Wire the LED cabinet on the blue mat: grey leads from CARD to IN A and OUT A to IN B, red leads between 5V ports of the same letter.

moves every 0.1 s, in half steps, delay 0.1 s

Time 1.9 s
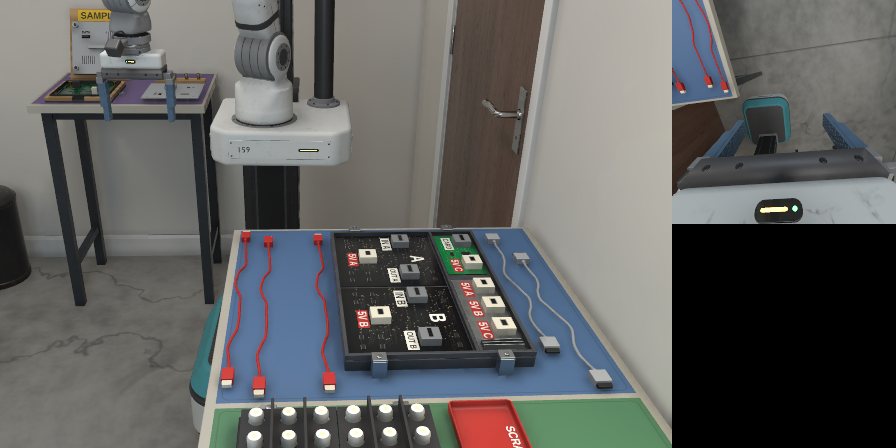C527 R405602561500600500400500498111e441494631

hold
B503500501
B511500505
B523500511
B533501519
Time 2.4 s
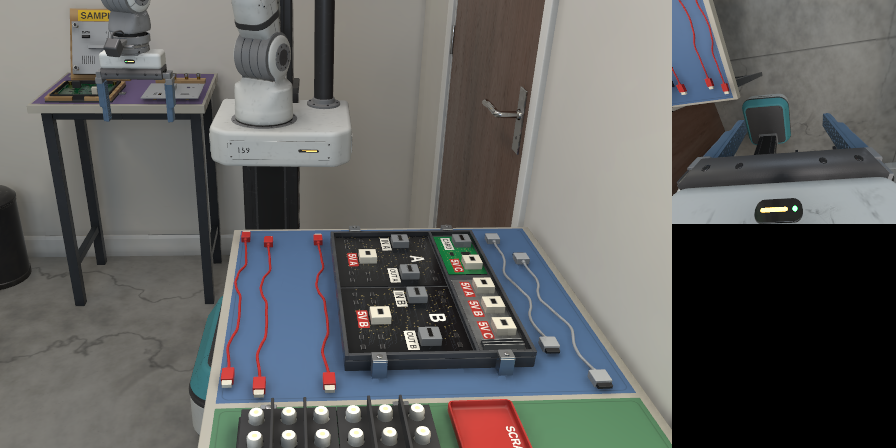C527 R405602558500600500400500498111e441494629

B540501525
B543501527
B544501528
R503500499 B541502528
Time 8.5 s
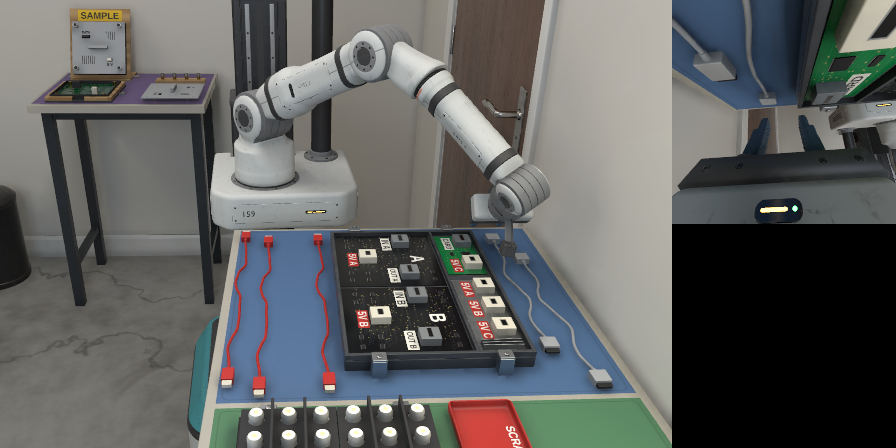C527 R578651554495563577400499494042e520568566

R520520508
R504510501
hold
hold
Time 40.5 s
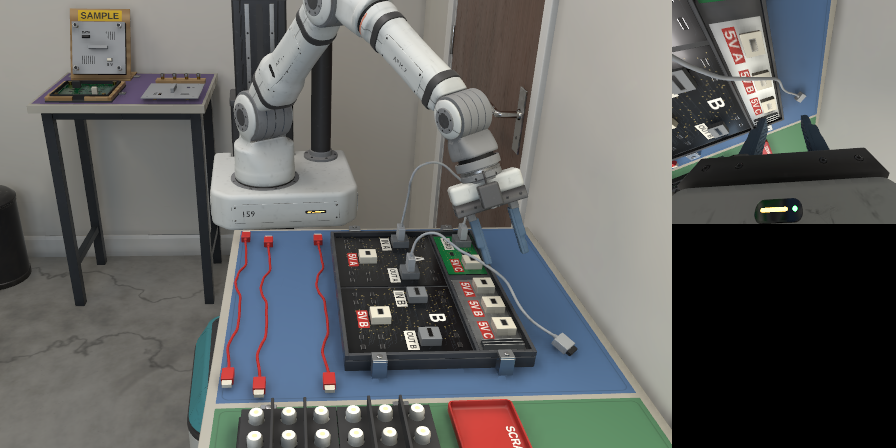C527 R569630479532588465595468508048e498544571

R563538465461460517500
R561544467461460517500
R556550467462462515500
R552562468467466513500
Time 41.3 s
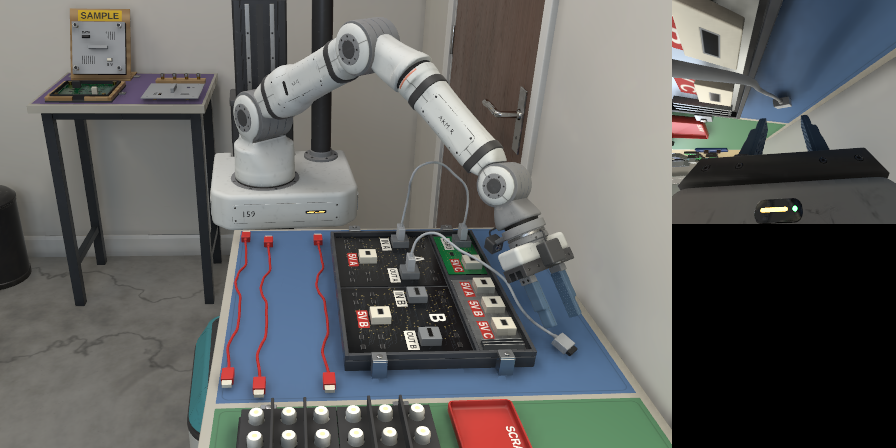C527 R590652467537575445583500556048e514564563

hold
hold
hold
R501512498502502501500
R502522494501506503500
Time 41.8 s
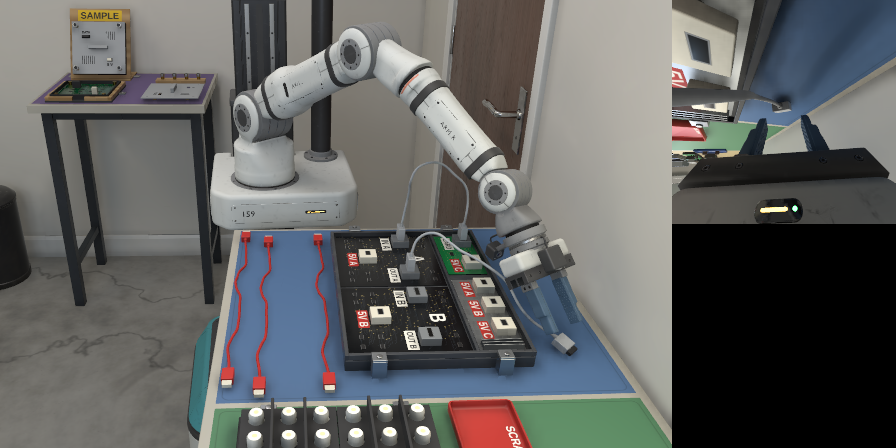C527 R591653467537575445583500556048e515566562

R504534493
R504532493
R502528494502500501500
R501518496
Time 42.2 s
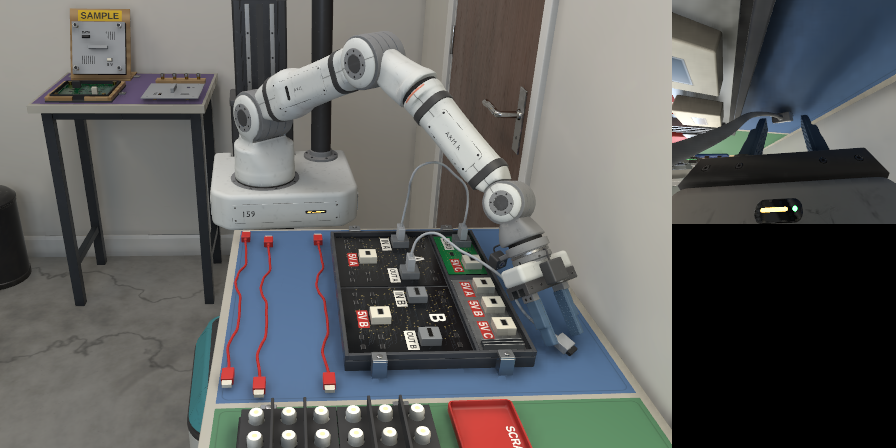C527 R591659466535575444584501554048e517571560

R503508499
hold
hold
R500504500500500500460
R500504500500500500460
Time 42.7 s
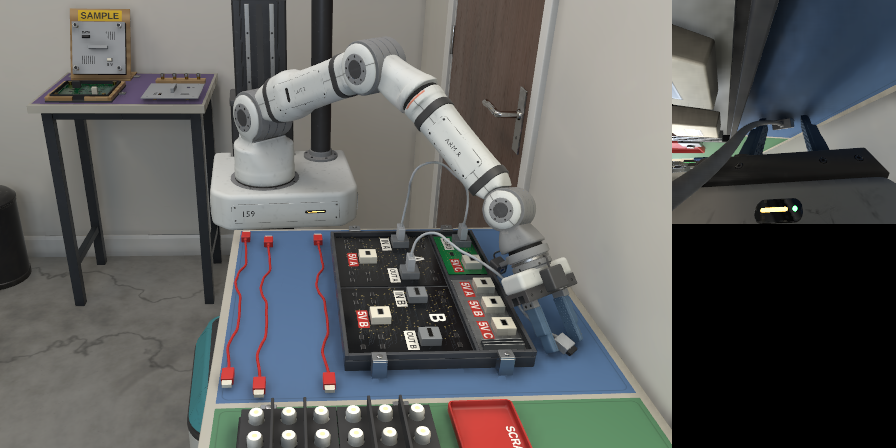C527 R591661465535576445584501554048e517573559

R500504500500500500460
R499504497500502500463
R497504497
R499504497499500502500
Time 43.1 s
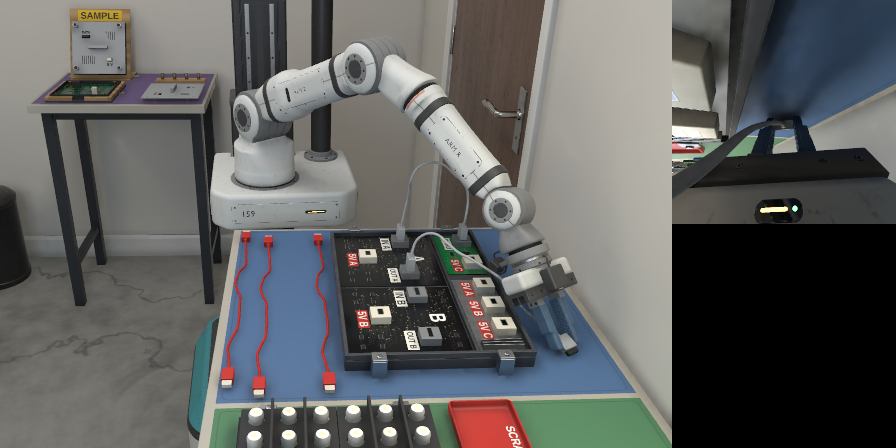C527 R592661465535576445584500554026e517572559

hold
hold
R498488499
R496468501502502501500
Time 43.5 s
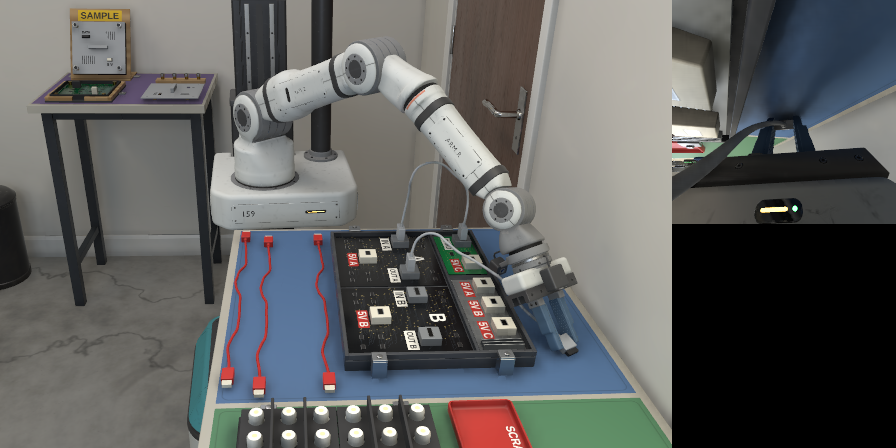C527 R592661465535576445584501554025e517573559

R487442508508512496500
R474426515518524491500
R464430520525536487500
R455442524530544484500
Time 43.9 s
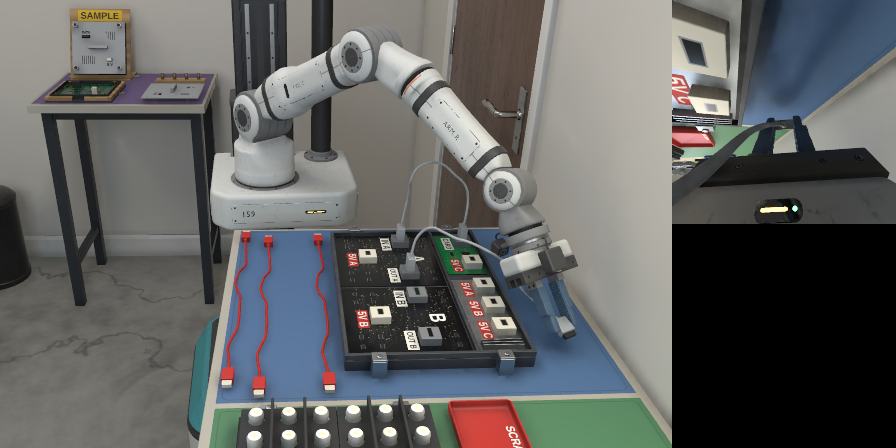C527 R589651467533578446588495547025e514566562

R449458528533548483500
R445462529534548483500
R443470528534548483500
R443472528534548483500
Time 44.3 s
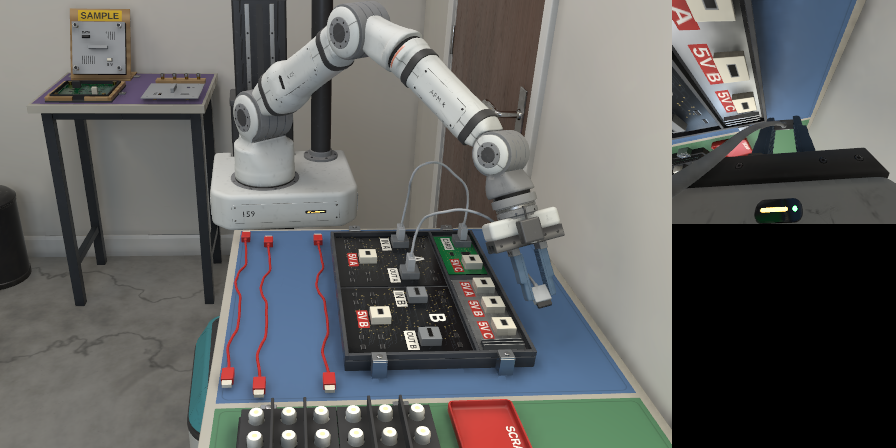C527 R579642472526585455597477513025e509557565

R440478530534548483500
R440480530534548483500
R441484528534548483500
R444484526534548483500
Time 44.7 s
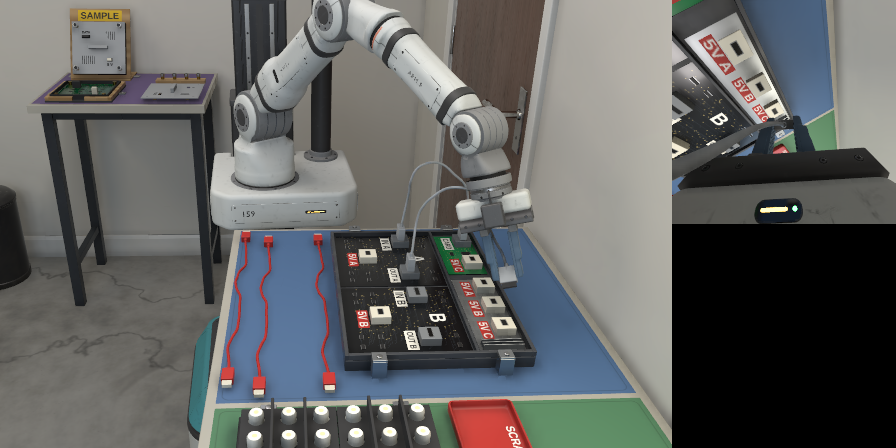C527 R567637478524592468591467474025e502550567

R443486528536548484500
R443488528536548486500
R444490526534548485500
R446494527534548485500
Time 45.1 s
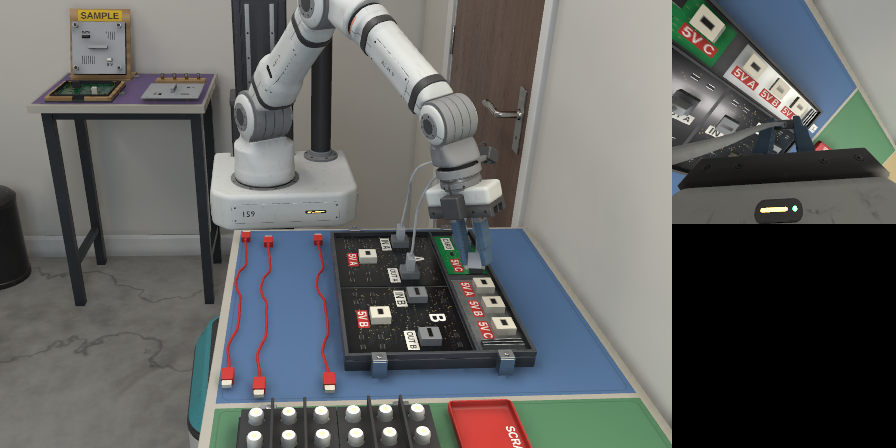C527 R556634483526595482571469437025e494545568

R444498526534548483500
R446502525534548483500
R449512524534548485500
R454522521531548487500
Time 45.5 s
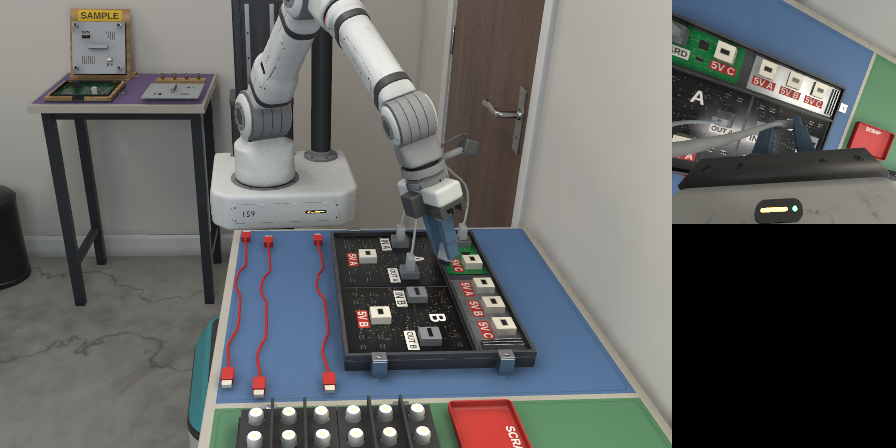C527 R544633489533594495541481411025e487541568

R463542518529544486500
R473554513525538487500
R486556506517522493500
R493546502
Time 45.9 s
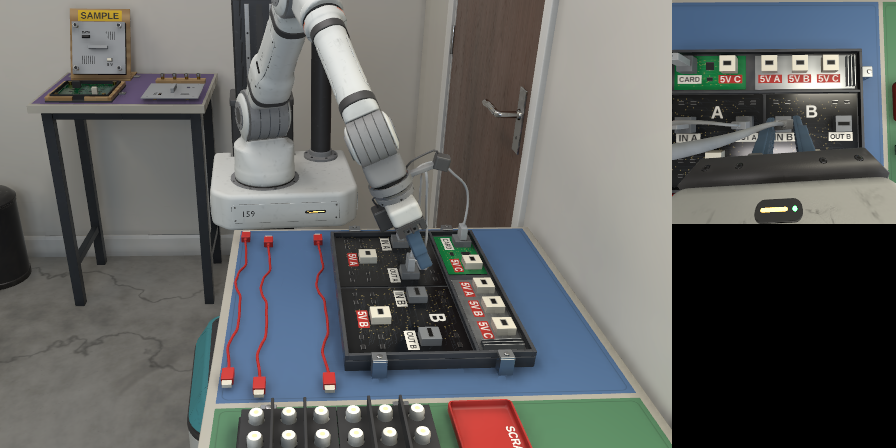C527 R536641493542591503510498401025e482541566

R499526502500502500500
R499510502
hold
hold
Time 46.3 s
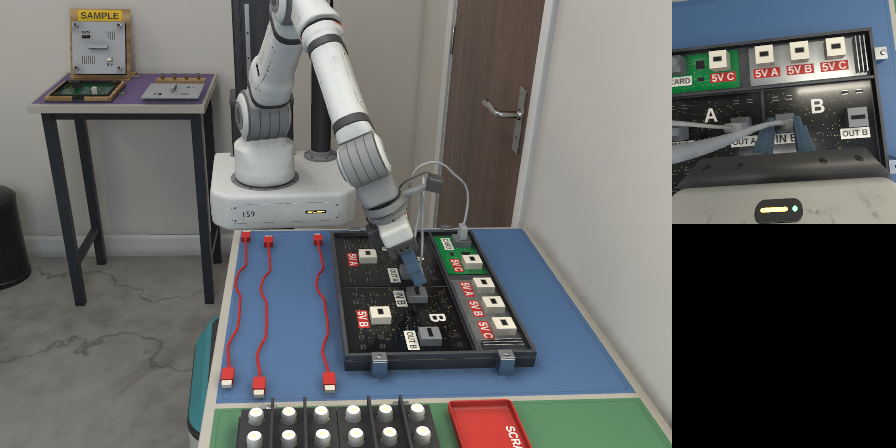C527 R536647493543590503506501400025e482543564

R500500500
R500504500500498500500
R503508499499498497500
R503512499
R500512500
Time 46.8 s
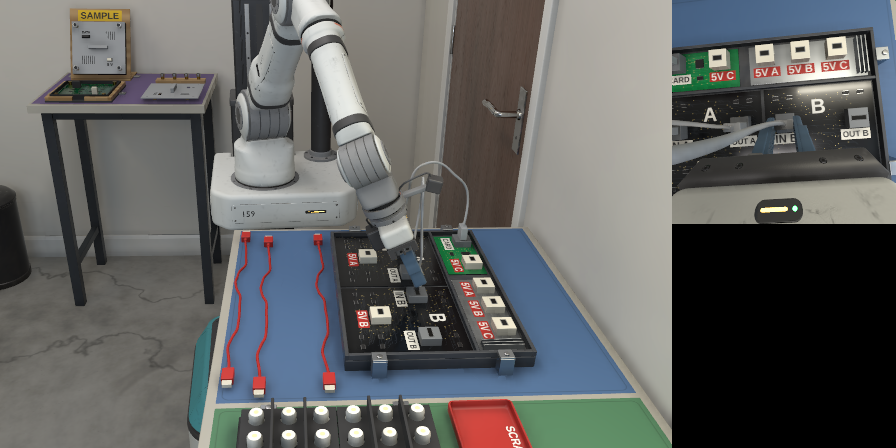C527 R536648493543590503507500400025e482543563

R500512500
R498512499
R498514499
R498518499
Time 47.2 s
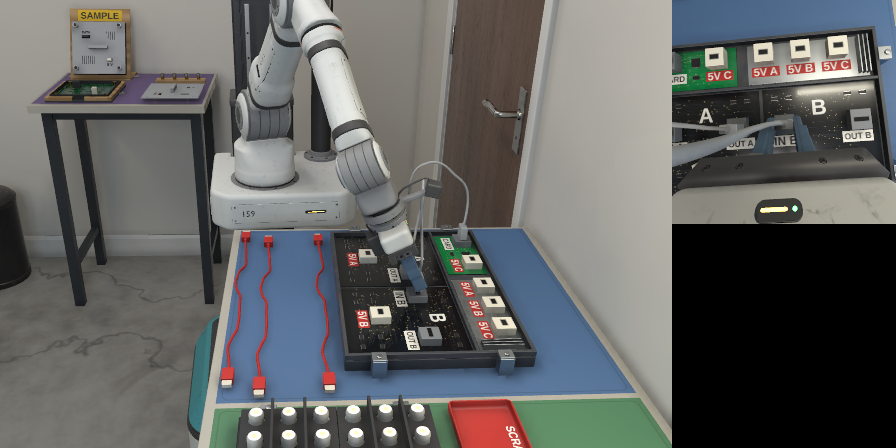C527 R536650493544590503507500400025e483544562

R498520499
R498524499
R498528499
R498532499
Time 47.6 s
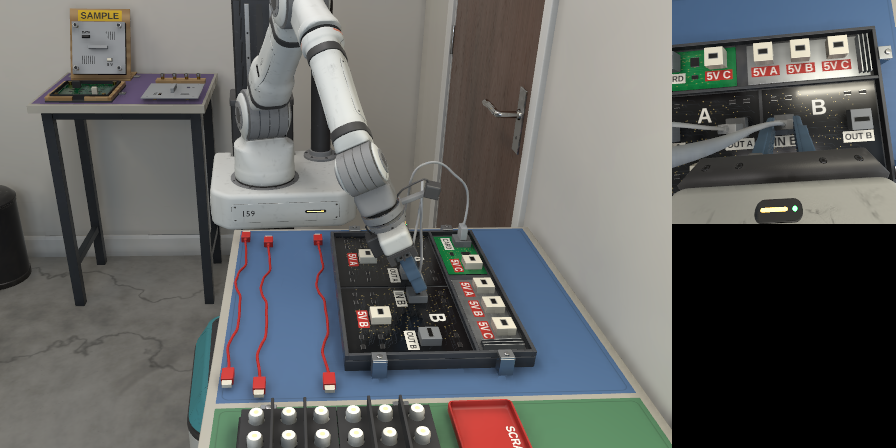C527 R536650493545589503507500400025e483544562

R498530499
R498534499
R498540499
R501504498501500503500
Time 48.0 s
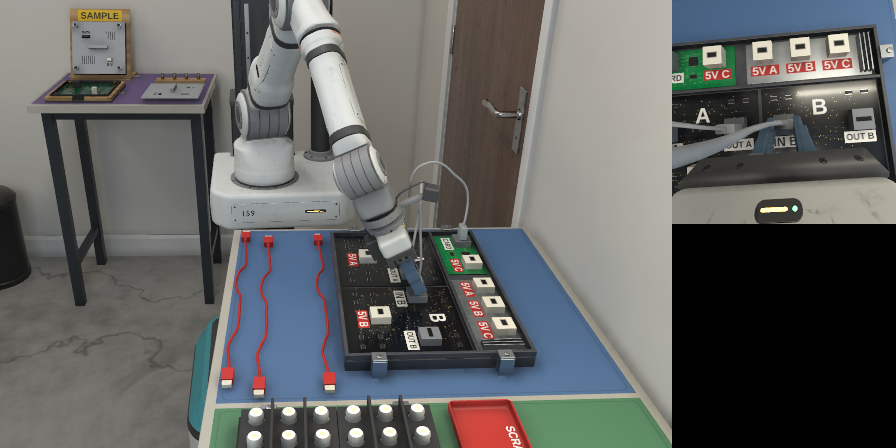C527 R536651493546589503507500400025e483545561

R501504498501500504500
hold
hold
hold
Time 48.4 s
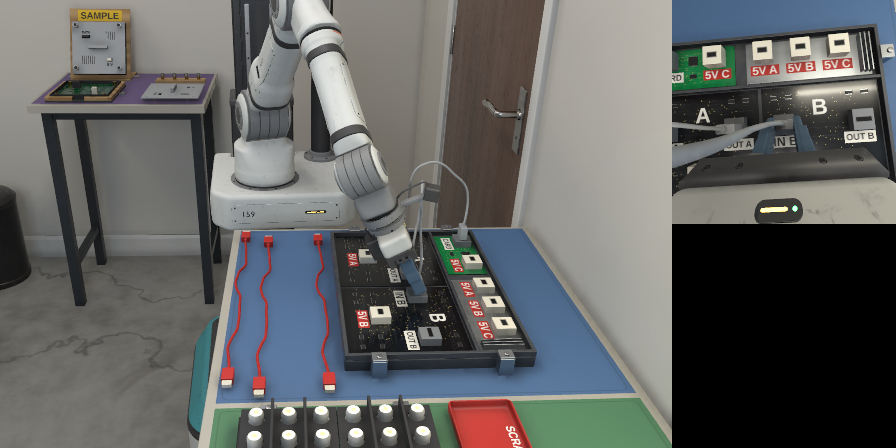C527 R536651493545589503507500400025e483545562

hold
R498500499501500503500
R497496501
hold
hold
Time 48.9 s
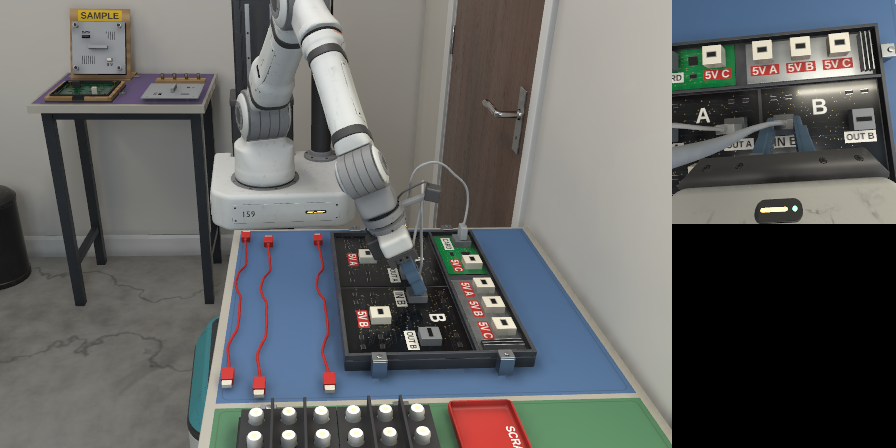C527 R536651493544590503507500400025e483545562

R497498501499500502518
R497496501
R492482500
R483462501
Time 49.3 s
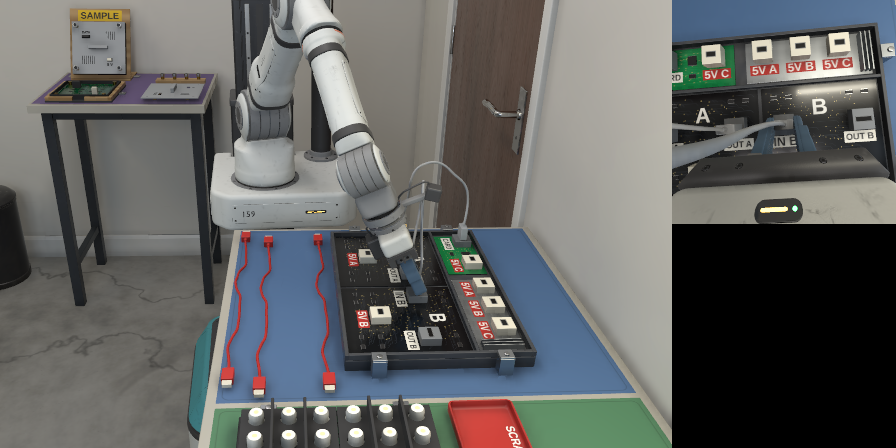C527 R536651493544590503507500400031e483544562

R468434503502500501500
R455418505505506504500
R445424510514518509500
R442448518525530514500
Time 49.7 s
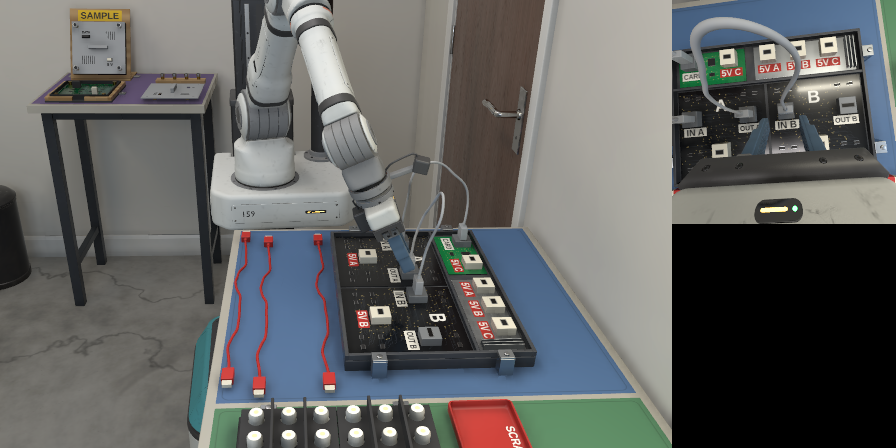C527 R529637493542590504504502400043e478539567

R440470523533538516500
R439482529536540520500
R441490536538540520500
R445496543537540522500
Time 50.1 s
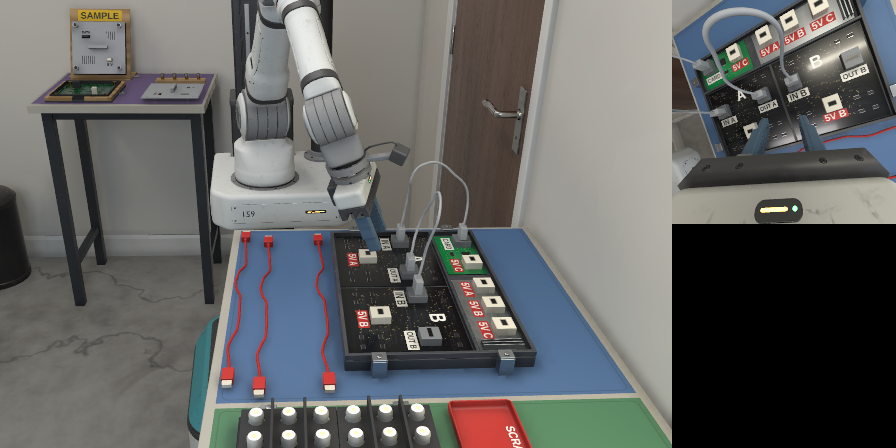C527 R516631498534593514476523406043e474536570

R450502552537540522500
R455504557537540524497
R463506560537540524500
R466506561537540524500
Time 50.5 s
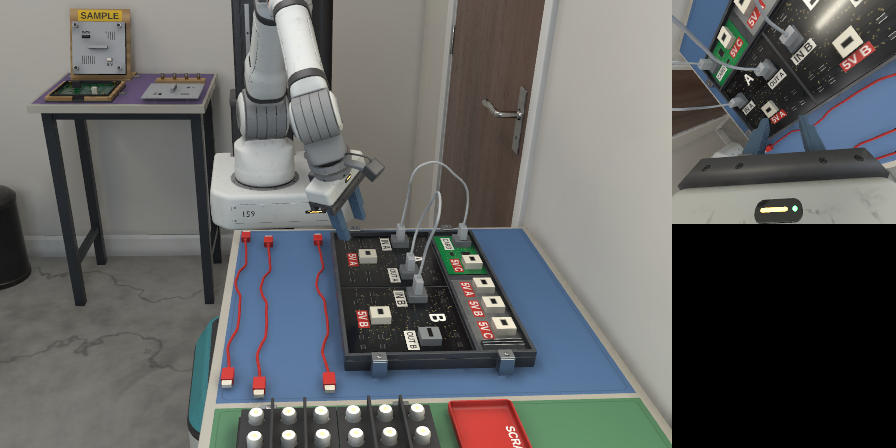C527 R506632509525592530446539425040e472534571

R472506564537540524500
R473506565536538526500
R475510566536538526500
R477512566535540528500
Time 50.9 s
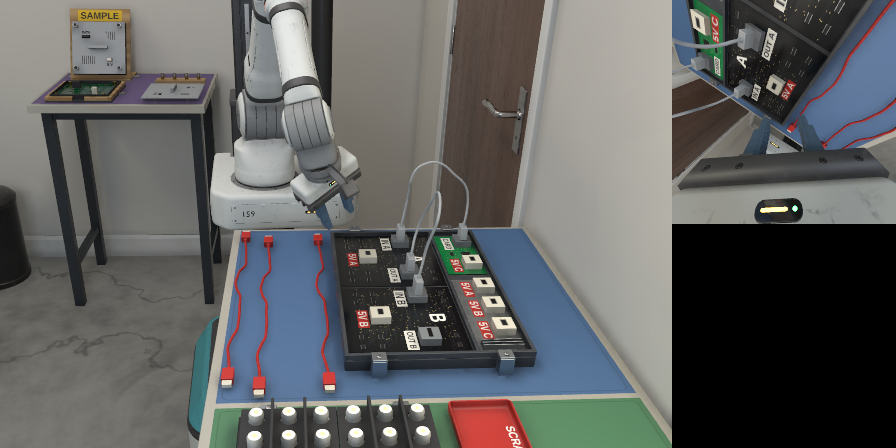C527 R501633522520586546422543455040e470534572

R478512564535540528500
R480514563535540528500
R480520563535540530500
R481524561533540529500
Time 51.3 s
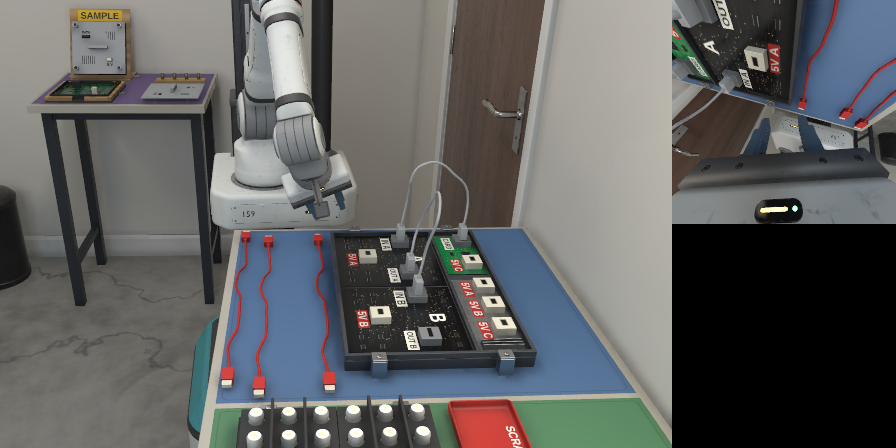C527 R496636535520577561406533490040e469534572

R482530557533540529500
R482538551531538528500
R484552545529536528500
R488562538524532524500
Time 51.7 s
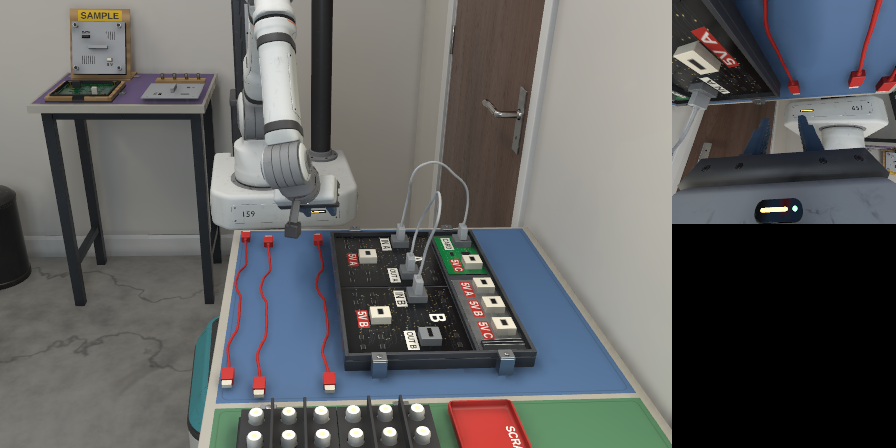C527 R493643547523566571403511522040e468535569

R493558529516520515500
R497546516506508506500
R500526508
hold
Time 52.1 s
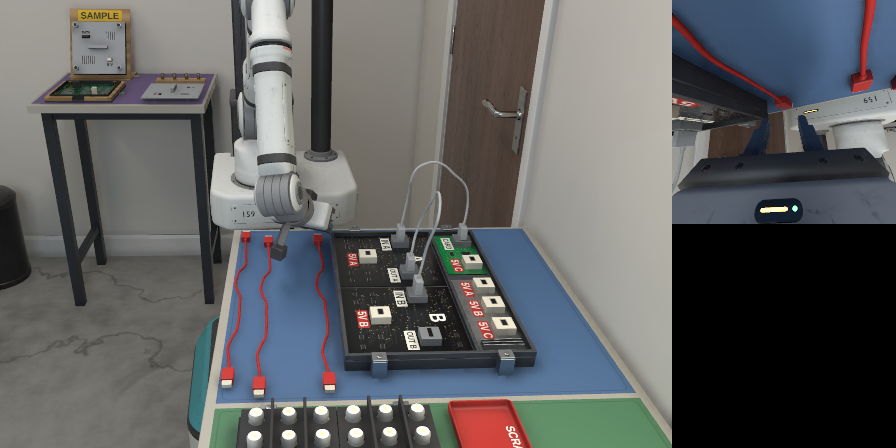C527 R491653552527561574406500534040e468541562

hold
R492512506506490500500
R485520508511482497500
R486532510511484499500
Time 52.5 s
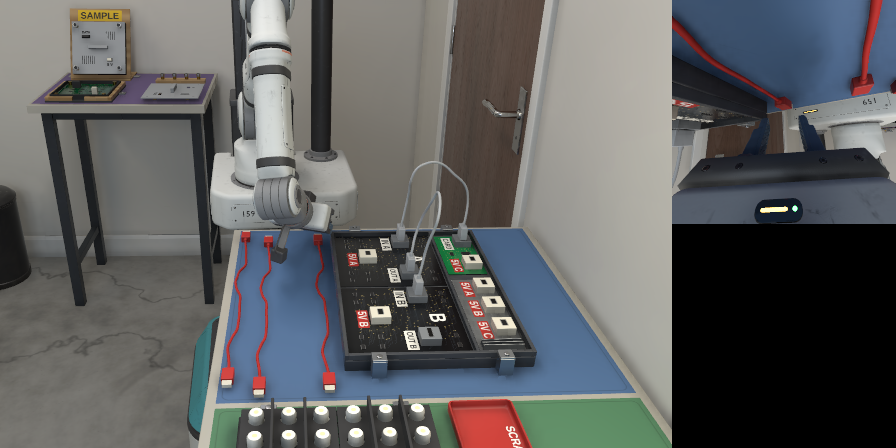C527 R491653552526559576405502531042e468542561

R490544513
R489550515
R501500498500500500500
hold
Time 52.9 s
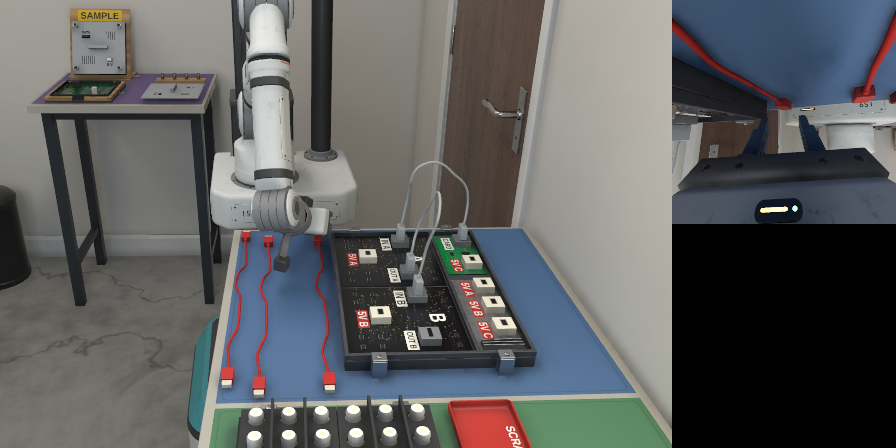C527 R491654551528554580404507528042e467545557

hold
R499500502
hold
R499500502499498504460
